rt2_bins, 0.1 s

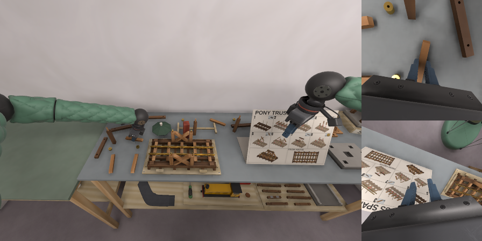R 541 -428 1162, 0 0 -100, -54 84 0, 30. L 713 308 897, 5 38 -92, 99 -15 -1, 17. Base. Head 1 43. Camera 145 0 1594, 73 2 -69, 3 -100 0

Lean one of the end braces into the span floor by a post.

0 128 128 128 128 128 128 186 128 127 133 128 128 128 254 128 128 128 128 128
